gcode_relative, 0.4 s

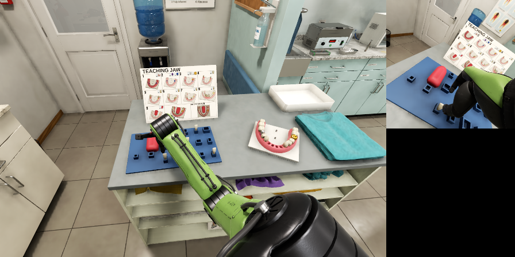R 574 -298 109, 2 4 -100, 84 -55 0, 19, tips 15 23 124, 15 71 125, 7 43 74, -10 40 66. Base. Head -42 42. Camera 113 -56 663, 55 -50 -67, -67 -74 0

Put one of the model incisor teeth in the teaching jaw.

G91 G1 X-2.2 Y0.1 Z-51.1 A0.9 B-0.4 C0.6 S19.2
